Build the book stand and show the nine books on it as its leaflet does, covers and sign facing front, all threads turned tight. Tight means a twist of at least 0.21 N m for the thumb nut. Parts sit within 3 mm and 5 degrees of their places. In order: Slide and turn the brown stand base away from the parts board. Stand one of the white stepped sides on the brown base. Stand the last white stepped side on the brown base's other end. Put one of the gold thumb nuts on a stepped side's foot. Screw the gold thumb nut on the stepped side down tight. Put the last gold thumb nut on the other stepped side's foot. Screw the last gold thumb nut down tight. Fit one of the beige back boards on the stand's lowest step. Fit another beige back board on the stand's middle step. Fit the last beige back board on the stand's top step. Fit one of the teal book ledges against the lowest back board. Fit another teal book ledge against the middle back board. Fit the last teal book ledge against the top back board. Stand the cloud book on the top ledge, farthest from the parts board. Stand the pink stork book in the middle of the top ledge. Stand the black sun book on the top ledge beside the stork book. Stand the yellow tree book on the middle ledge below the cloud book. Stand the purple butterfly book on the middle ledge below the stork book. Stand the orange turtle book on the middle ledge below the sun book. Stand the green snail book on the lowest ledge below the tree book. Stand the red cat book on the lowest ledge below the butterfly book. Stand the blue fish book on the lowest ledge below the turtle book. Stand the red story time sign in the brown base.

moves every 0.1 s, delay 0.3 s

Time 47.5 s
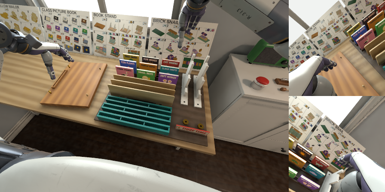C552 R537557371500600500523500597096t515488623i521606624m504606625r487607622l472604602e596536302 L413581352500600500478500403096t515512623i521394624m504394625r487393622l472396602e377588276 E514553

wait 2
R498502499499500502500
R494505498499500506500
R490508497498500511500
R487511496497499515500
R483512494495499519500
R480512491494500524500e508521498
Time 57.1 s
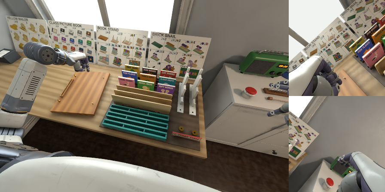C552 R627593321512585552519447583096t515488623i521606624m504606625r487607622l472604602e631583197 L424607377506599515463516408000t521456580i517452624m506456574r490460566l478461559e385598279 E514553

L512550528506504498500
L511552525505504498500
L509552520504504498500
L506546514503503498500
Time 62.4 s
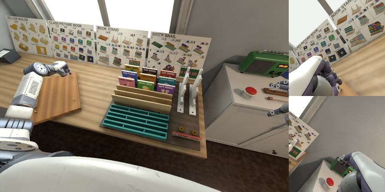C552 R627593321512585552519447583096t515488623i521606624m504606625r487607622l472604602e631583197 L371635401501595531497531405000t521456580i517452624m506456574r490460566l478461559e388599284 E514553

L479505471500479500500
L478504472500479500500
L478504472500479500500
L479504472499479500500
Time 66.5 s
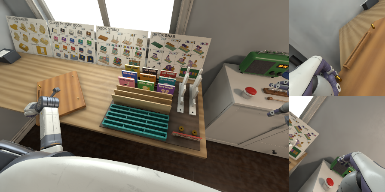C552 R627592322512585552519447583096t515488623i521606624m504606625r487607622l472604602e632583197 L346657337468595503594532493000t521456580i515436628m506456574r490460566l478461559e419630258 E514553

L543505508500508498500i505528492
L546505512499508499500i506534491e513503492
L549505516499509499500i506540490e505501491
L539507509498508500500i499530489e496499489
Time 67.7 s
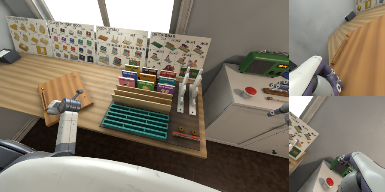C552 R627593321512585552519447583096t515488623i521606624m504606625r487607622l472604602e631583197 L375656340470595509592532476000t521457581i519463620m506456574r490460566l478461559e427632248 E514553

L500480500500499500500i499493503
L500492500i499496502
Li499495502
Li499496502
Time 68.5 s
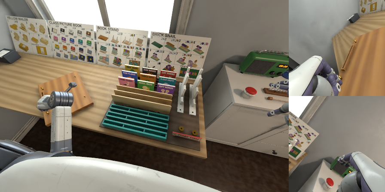C552 R627592321512585552519447583096t515488623i521606624m504606625r487607622l472604602e632583197 L374641338470595508592531477000t521456580i517454624m506456574r490460566l478461559e426632252 E514553

L478494479500492500500
L469505471499489500500
L466513467499488500500e496498484
L468519470500489500500e497498484
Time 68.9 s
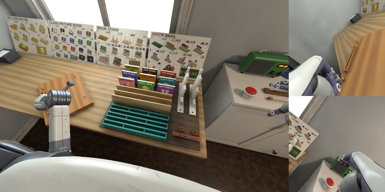C552 R627593321512585552519447583096t515488623i521606624m504606625r487607622l472604602e631583197 L372637337470595507593531479000t521456580i517453624m506456574r490460566l478461559e425632252 E514553

L474526474500491500500e501499484
L482528482500493500500e504501489
L490525490
L496518497
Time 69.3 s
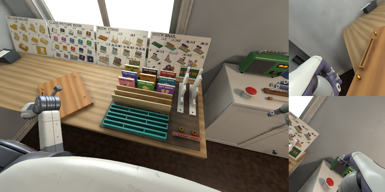C552 R627593321512585552519447583096t515488623i521606624m504606625r487607622l472604602e631583197 L360641324469595502595531493000t521456580i517452624m506456574r490460566l478461559e424631247 E514553

hold
L500502500
hold
hold
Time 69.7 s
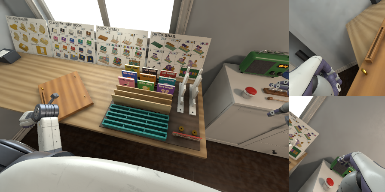C552 R627593321512585552519447583096t515488623i521606624m504606625r487607622l472604602e631583197 L355651319469595500595531499000t521456580i517452624m506456574r490460566l478461559e425632243 E514553

L498491502
L495483505
L485479513
L475483520
L469493525e477492528
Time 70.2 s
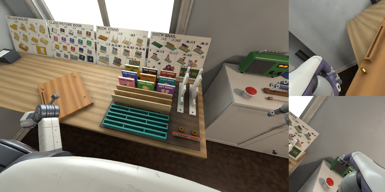C552 R627593321512585552519447583096t515488623i521606624m504606625r487607622l472604602e631583197 L355651319469595500595531499000t521456580i517452624m506456574r490460566l478461559e425632243 E514553

L472504524e481492524
L480512517e489495515
L491515508e497498506
L498511502
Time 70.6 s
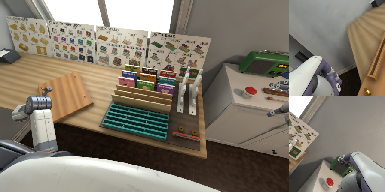C552 R627593321512585552519447583096t515488623i521606624m504606625r487607622l472604602e631583197 L346644326469595500595531499000t521456580i517452624m506456574r490460566l478461559e418630252 E514553

L500505500
hold
hold
hold
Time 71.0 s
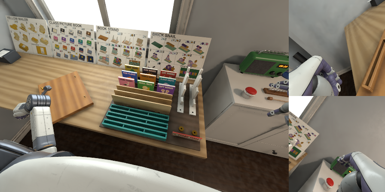C552 R627593321512585552519447583096t515488623i521606624m504606625r487607622l472604602e631583197 L341649330469595500595531499000t521456580i517452624m506456574r490460566l478461559e415628256 E514553

L500508500
L501517501
L503522503500501500500
L505519504
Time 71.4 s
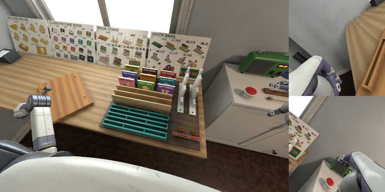C552 R627593321512585552519447583096t515488623i521606624m504606625r487607622l472604602e631583197 L341650330469595500595531499000t521456580i517452624m506456574r490460566l478461559e415628256 E514553

L509513505500502500500
L514506507500503500500
L521501507500504500500
L527499505500505500500
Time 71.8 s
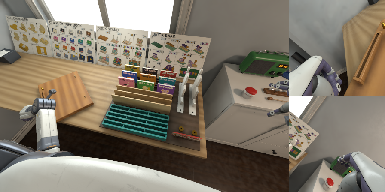C552 R627593321512585552519447583096t515488623i521606624m504606625r487607622l472604602e631583197 L342657332469595501595531498000t521456580i517452624m506456574r490460566l478461559e417629256 E514553

L531500504500505500500
L534500505501506499500i500501500e511504490
L536500506501506499500i501510498
L537500508500507499500i502516497
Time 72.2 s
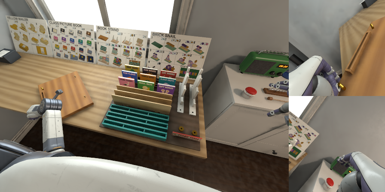C552 R627593321512585552519447583096t515488623i521606624m504606625r487607622l472604602e632583197 L350658334469595502595531492000t521456580i516442627m506456574r490460566l478461559e421630255 E514553

L536501510500507499500i503520496
L533501510500507499500i503521496
L528501509500506499500i504523495e501500493
L524501509500506499500i504524494e497499494
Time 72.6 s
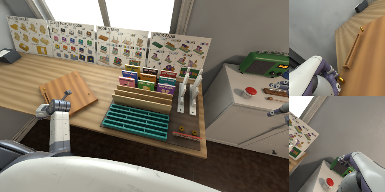C552 R627592322512585552519447583096t515488623i521606624m504606625r487607622l472604602e632583197 L362658336469595504594531486000t521456580i514433628m506456574r490460566l478461559e426632251 E514553

L521501508500505499500i504524494e499500496
L518501507501504499500i504523493
L510498501501502499500i504523492
L503493496500499499500i504523492
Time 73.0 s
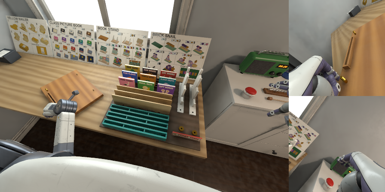C552 R627592322512585552519447583096t515488623i521606624m504606625r487607622l472604602e632583197 L371658338469595506593531480000t521456580i515439628m506456574r490460566l478461559e427632249 E514553

L499478494i504522491
L499463497i504519491
L497460498i501505498
L498466499i500498501e491497509
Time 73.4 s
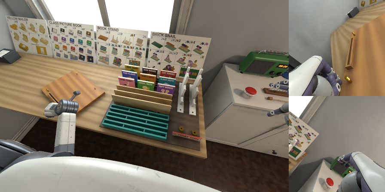C552 R627593321512585552519447583096t515488623i521606624m504606625r487607622l472604602e632583197 L373656337470595507593531479000t521456580i518457623m506456574r490460566l478461559e428632248 E514553

L499481499i499496502e493498505
L499491500i499497501
L500499500500499500500i499498501
hold
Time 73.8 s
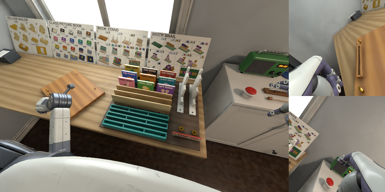C552 R627593321512585552519447583096t515488623i521606624m504606625r487607622l472604602e631583197 L372641336470595507593531479000t521457581i519458623m506456574r490460566l478461559e425632250 E514553

L500501500i500498501
L500495503500501500500i499497501
L502486507500503500500
L505482520500508500500
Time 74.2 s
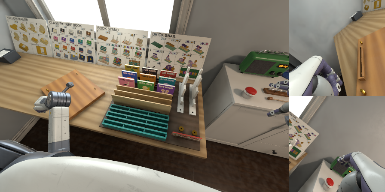C552 R627593321512585552519447583096t515488623i521606624m504606625r487607622l472604602e631583197 L372640336470595507593531480000t521456580i518455624m506456574r490460566l478461559e424632251 E514553

L509490536500513500500
L511498550500518500500e487494524
L513505555500520500500e486492524
L513507556500521500500e486491524
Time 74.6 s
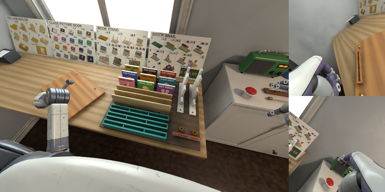C552 R627593321512585552519447583096t515488623i521606624m504606625r487607622l472604602e631583197 L373636341471595509591531473000t521456580i517452624m506456574r490460566l478461559e423631254 E514553

L514508556500521500500e489491526
L513507555501520500500e489490527
L514507557501521500500
L514508557501521500500
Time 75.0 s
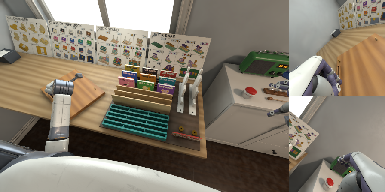C552 R627593321512585552519447583096t515488623i521606624m504606625r487607622l472604602e631583197 L378637363474595515581530450000t521456580i517452625m506456574r490460566l478461559e418628264 E514553

L513508556501521500500
L513507555501521500500
L513507556501521500500
L513509554501520500500
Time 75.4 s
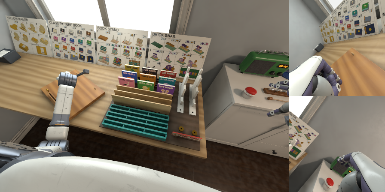C552 R627593321512585552519447583096t515488623i521606624m504606625r487607622l472604602e631583197 L383640386479595522564530429000t521456580i517452625m506456574r490460566l478461559e414624276 E514553

L512513552501519499500
L509518541501515499500
L505521525501509500500
L503519511501505500500
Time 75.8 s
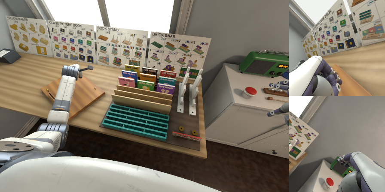C552 R627593321512585552519447583096t515488623i521606624m504606625r487607622l472604602e631583197 L388644408486595527542531415000t521456580i517452625m506456574r490460566l478461559e411616290 E514553

hold
hold
hold
L497494502500499500500
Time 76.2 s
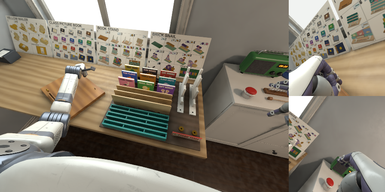C552 R627593321512585552519447583096t515488623i521606624m504606625r487607622l472604602e631583197 L390651418490595529531531410000t521456580i517452625m506456574r490460566l478461559e412610299 E514553

L494487504
L486487509500498500500
L480495512500498500500
L483504511500498500500
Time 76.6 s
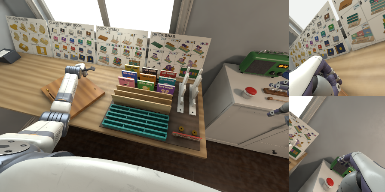C552 R627593321512585552519447583096t515488623i521606624m504606625r487607622l472604602e631583197 L390649418490595529532531411000t521456580i517452625m506456574r490460566l478461559e412610300 E514553

L490510507
L497510503
hold
hold
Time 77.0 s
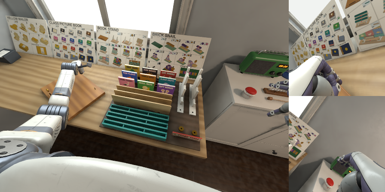C552 R627593321512585552519447583096t515488623i521606624m504606625r487607622l472604602e631583196 L383648422489595529534531411000t521456580i517452625m506456574r490460566l478461559e412605305 E514553

hold
L500509499
L499517499
L498521497500499500500
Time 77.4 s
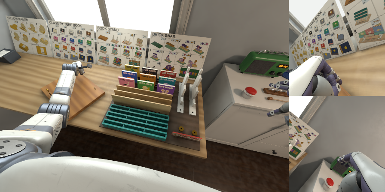C552 R627593321512585552519447583096t515488623i521606624m504606625r487607622l472604602e631583197 L383650422489595529534531411000t521456580i517452625m506456574r490460566l478461559e412604306 E514553

L495517495
L492511491500498500500
L488506487499497500500
L480506482498496500500i500501500
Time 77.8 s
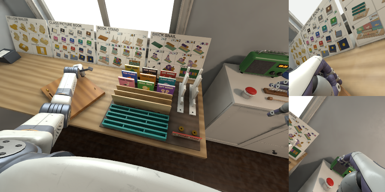C552 R627593321512585552519447583096t515488623i521606624m504606625r487607622l472604602e631583196 L382656422489595529535531412000t521456580i517452625m506456574r490460566l478461559e414605307 E514553

L472507478498495500500i501504499
L466507474498495501500i500505498
L465507472498494501500i500506498
L466507472498494501500i500510497
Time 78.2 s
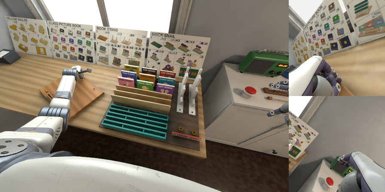C552 R626593321512585552519447583096t515488623i521606624m504606625r487607622l472604602e630583196 L379656418489595530538532413000t521456580i517446626m506456574r490460566l478461559e411607303 E514553

L473509476498494500500i500507498
L475509477498494500500
L476509476498494500500
L476510475498495500500
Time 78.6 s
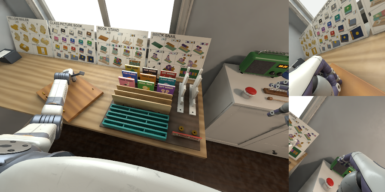C552 R627593322512585552519447583096t515488623i521606624m504606625r487607622l472604602e631583197 L368656410486595529543533416000t521456580i517452624m506456574r490460566l478461559e407609297 E514553

L478510476498495500500
L482510480498496500500i500502499
L487509486497497500500
L494506497497499500500
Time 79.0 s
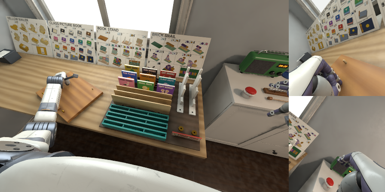C552 R627593322512585552519447583096t515488623i521606624m504606625r487607622l472604602e631583197 L359656401484594528549533419000t521456580i517454624m506456574r490460566l478461559e402611290 E514553

L500501506498501499500i500503499
L503485508
L503468506
L501459503i499497501
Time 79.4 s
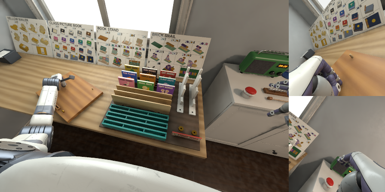C552 R627593322512585552519447583096t515488623i521606624m504606625r487607622l472604602e631583197 L355656397483595527551532420000t521456580i518455623m506456574r490460566l478461559e400612286 E514553

L501465500e489491499
L500479500
hold
L500500501
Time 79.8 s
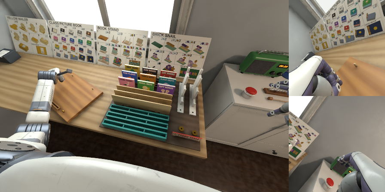C552 R627593321512585552519447583096t515488623i521606624m504606625r487607622l472604602e631583197 L356644399484595526551531420000t521456580i517454624m506456574r490460566l478461559e399609287 E514553

hold
hold
hold
Li500499500
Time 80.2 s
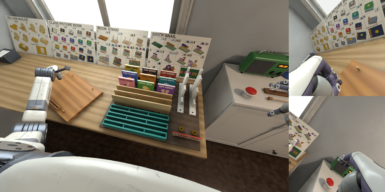C552 R627593321512585552519447583096t515488623i521606624m504606625r487607622l472604602e631583196 L357641399484595526551531420000t521456580i517453624m506456574r490460566l478461559e397608286 E514553

Lt499500507i499490502m500501504
Lt498507528i499472505m499499521
Lt496531542i501455503m499478542l501500500
Lt495553532i504454498m500445543
Lt496547514i503469496m501448527
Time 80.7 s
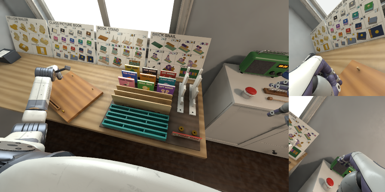C552 R627593321512585552519447583096t515488623i521606624m504606625r487607622l472604602e631583197 L357641399484595526551531420000t521456582i517452624m506456575r490460566l478461559e397608286 E514553

Lt499525501i503486497m501466507
Lt500509499i504490498m501483500
Lt500503499
hold
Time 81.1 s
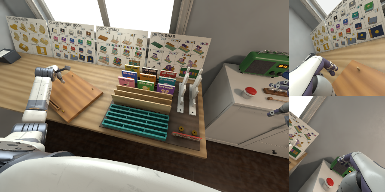C552 R627593321512585552519447583096t515488623i521606624m504606625r487607622l472604602e631583197 L357641399484595526551531420081t516503625i520404627m505410626r490460566l478461559e397608286 E514553

L500499499
L502490495500501501500
L503482488500502501500
L508482473501504501500
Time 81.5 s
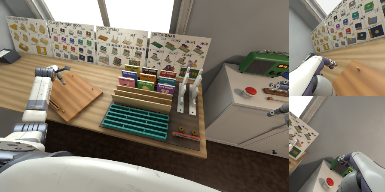C552 R627593321512585552519447583096t515488623i521606624m504606625r487607622l472604602e631583197 L357641399484595526551531420096t515512623i523395625m506394626r490460566l478461560e397608286 E514553

L512490457502507501500
L515497446503508501500
L516501443503509501500
L517503443503509501500
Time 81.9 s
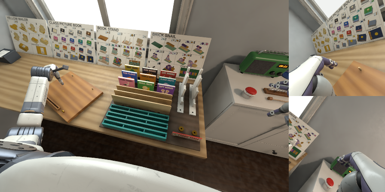C552 R627593321512585552519447583096t515488623i521606624m504606625r487607622l472604602e631583196 L358635394483595527548532419096t515512623i523395625m506394626r490460566l478461560e394608280 E514553

L516503444503509501500
L516503443503509501500
L516503442503509501500
L516503442503509501500
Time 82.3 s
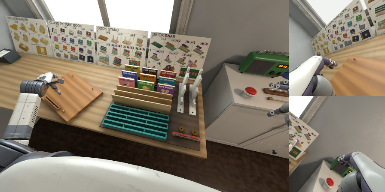C552 R627593321512585552519447583096t515488623i521606624m504606625r487607622l472604602e631583197 L365635373485593533538537415096t515512623i523395625m506394626r490460566l478461560e391612255 E514553

L515504444504508501500
L515508446503508500500
L514512451503508500500
L509517466
